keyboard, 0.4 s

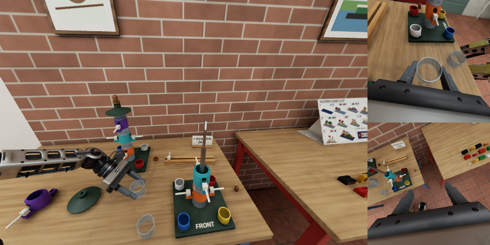R 365 62 79, 3 82 57, 100 0 -5, 79. L -179 441 324, 78 61 -14, -17 0 -99, 55. Base. Camera 499, 0 43 90, 100 0 0

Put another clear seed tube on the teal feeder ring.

L> d43 r102 s4 e3 x3
